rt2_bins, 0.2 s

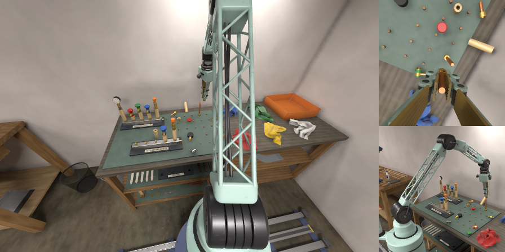R 641 -647 237, 7 -8 -99, 94 -32 9, 13. Base. Head -45 41. Camera 39 150 766, 53 -53 -66, -71 -70 0

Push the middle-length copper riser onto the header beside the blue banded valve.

0 128 154 154 125 123 130 255 128 128 128 128 128
